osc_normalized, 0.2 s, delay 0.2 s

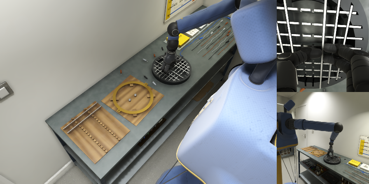R 614 -470 33, 0 0 -100, 4 100 0, 1, tips 0 -13 158, 15 10 160, -15 10 160. Camera 45 555 1233, 40 -47 -79, -76 -65 0

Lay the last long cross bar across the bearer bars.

[0.002, 0.011, 0.056, -0.003, 0.005, 0.006, 0.96, 0.000, 0.000, 0.000, 0.000, 0.006, 0.001, 0.000, 0.006, 0.001]
